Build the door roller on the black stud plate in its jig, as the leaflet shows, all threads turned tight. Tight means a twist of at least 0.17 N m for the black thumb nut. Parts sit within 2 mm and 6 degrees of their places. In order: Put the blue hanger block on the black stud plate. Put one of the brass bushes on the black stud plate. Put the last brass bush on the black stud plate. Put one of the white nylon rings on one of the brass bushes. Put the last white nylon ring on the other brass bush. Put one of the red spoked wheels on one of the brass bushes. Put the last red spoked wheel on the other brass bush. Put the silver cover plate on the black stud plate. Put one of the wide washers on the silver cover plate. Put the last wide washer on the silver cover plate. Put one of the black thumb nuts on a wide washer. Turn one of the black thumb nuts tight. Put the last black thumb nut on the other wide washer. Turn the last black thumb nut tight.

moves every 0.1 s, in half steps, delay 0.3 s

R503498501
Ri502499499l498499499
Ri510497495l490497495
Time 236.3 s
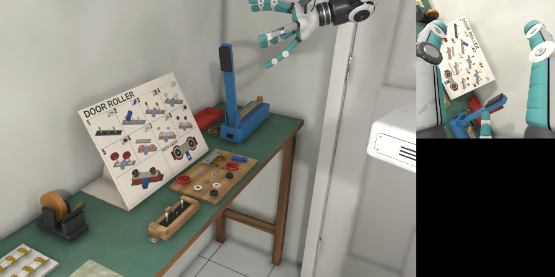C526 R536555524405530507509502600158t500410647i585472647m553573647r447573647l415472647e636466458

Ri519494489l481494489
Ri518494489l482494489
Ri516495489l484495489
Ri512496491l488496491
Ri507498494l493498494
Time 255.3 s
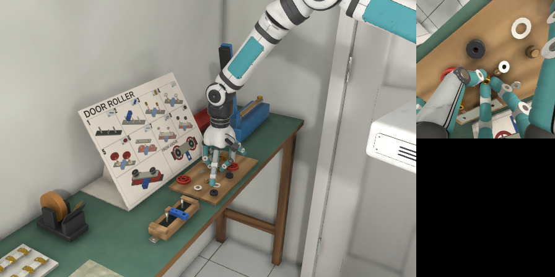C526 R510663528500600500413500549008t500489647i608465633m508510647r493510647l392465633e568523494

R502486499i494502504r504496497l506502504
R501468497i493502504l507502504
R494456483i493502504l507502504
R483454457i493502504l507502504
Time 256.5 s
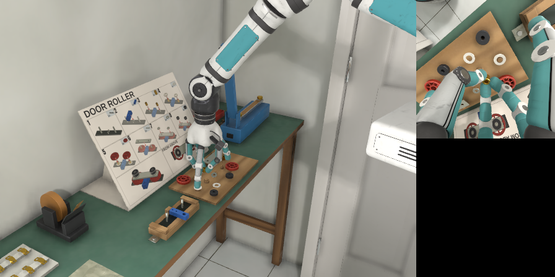C526 R496650500501600500413500550008t500489647i590471645m508510647r493510647l410471645e564515476

R453494399
R453496400
R459498413500500500500
R467500431
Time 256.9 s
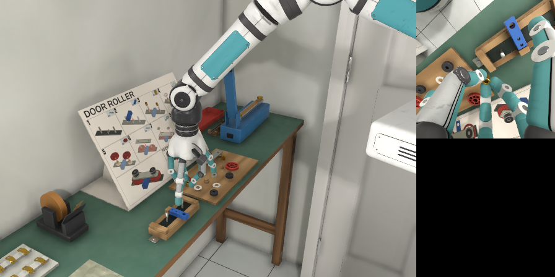C526 R485648478500600500414500551008t500489647i590471645m508510647r493510647l410471645e560518464

R478506455
R490516478
R499518494
hold
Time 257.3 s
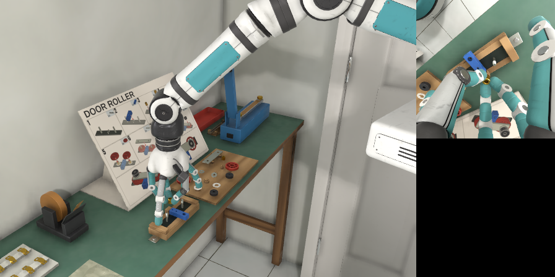C526 R476649462500600500414500551008t500489647i590471645m508510647r493510647l410471645e557523457

R502498499
hold
hold
R504502500
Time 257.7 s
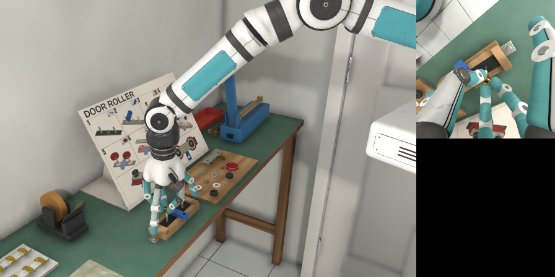C526 R475652459500600500414500551008t500489647i590471645m508510647r493510647l410471645e556526456

R505504502
R505506502500502500500
R503504501
R502506499
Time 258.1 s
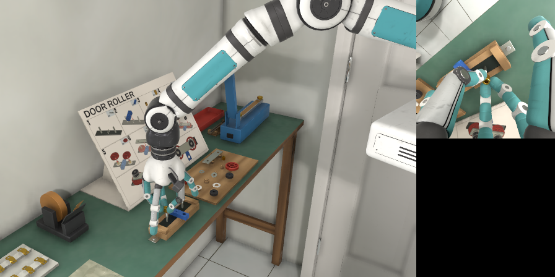C526 R475652459500600500414500551008t500489647i590471645m508510647r493510647l410471645e556526456

R502506499
hold
hold
hold
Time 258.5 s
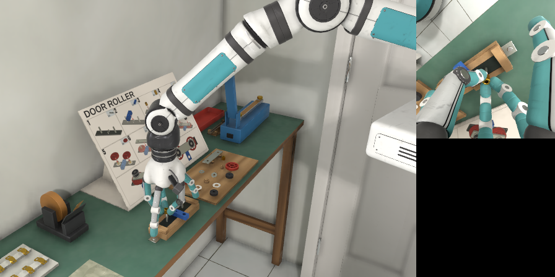C526 R475654460500600500414500552008t500489647i590471645m508510647r493510647l410471645e555528456

hold
R503510501
R503522501t500505497i499500501m495495496r505496497l501500501
R502524499
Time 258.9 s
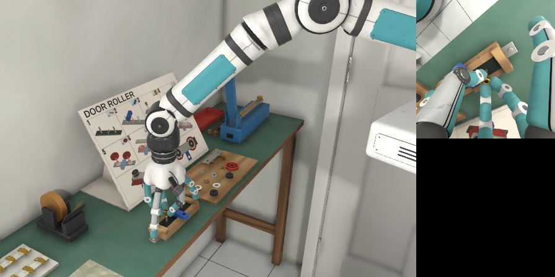C526 R475655460500600500414500552008t500489647i590471645m508510647r493510647l410471645e555528456

R502516499
R504508500
hold
hold
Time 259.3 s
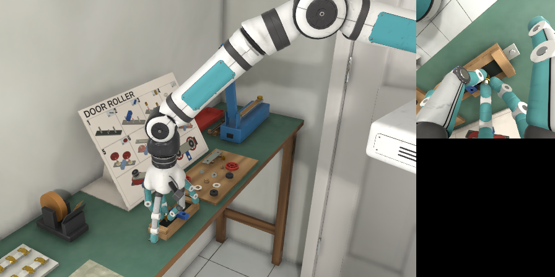C526 R475659460500600500414500552008t500489647i590471645m507510646r493510647l410471645e554531456

hold
hold
R502496499t500503498m498498498r502498498
Rt500499500m500499500r500499500
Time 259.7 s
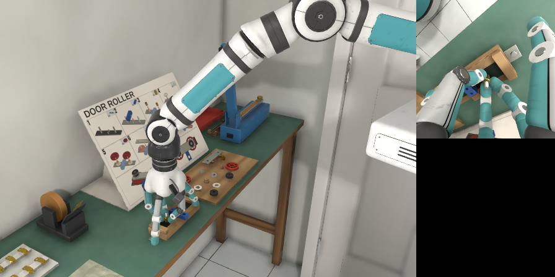C526 R475660460500600500414500552008t500489647i589471646m507510646r493510647l411471645e554532456

Rm500501500r500501500
R502496499m500501500r500501500
Rt500499500m500501500r500501500
R503492501m501501500r499501500
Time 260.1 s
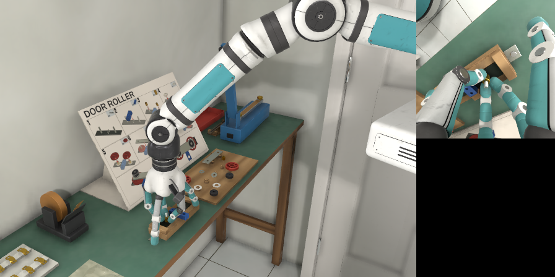C526 R475660460500600500414500552010t500487647i589471646m508511647r493510647l411471645e554532456

R503478501t500495500i502500499m503504500r497504500l498500499
R504462500499502503500i512496493l488496493
R507454506499516507500i513496492m502502500l487496492
R511454515499534513500i513496492r499501500l487496492
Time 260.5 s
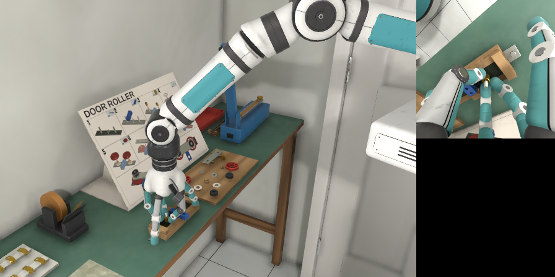C526 R475659460500600500414500552012t500486647i589471646m509512647r492511647l411471645e554530456

R518464531497548523500i512496491l488496491
R526476543496556535500i511496491l489496491
R531482554494558540500i508497493l492497493
R532484558493554543500
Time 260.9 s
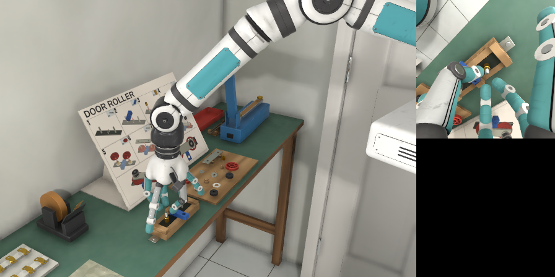C526 R476650462492600500425494566020t500482647i602467638m511514647r490515647l398467638e559518458

R539488572498538545500i503499498l497499498
R546490583504526549500
R549492590499534547500
R549492596487550541500
